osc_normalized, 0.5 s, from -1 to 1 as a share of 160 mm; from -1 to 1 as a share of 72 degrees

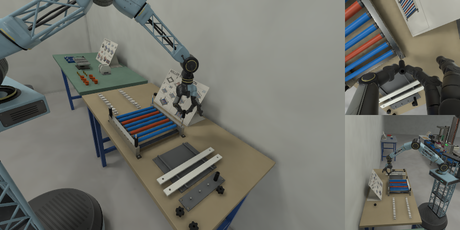R 679 -511 1027, 3 -5 -100, 58 -81 6, 12, tips 0 -19 175, 30 94 176, 0 16 177, -30 95 176. Base. Camera -107 -816 1519, 76 37 -53, 49 -87 10

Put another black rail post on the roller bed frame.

[-0.001, 0.003, -0.126, 0.000, 0.000, 0.000, 1.00, 0.000, 0.000, 0.000, 0.000, 0.000, 0.000, 0.000, 0.000, 0.000, 0.000, 0.000, 0.000, 0.000, 0.000, 0.000]
